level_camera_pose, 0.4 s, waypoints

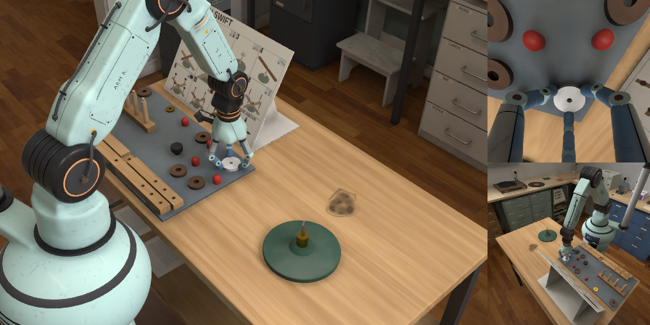R -43 1016 1182, 0 100 0, 85 0 52, 45, tips 0 -28 146, 25 15 146, -30 17 146. Base. Camera 1039, 0 65 76, 100 1 0
R489754546500600500585500552045t500500500i500500500m500500500 B500500500

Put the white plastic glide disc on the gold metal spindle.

R489752545500600500585500552030t500504499i494496498m506496498
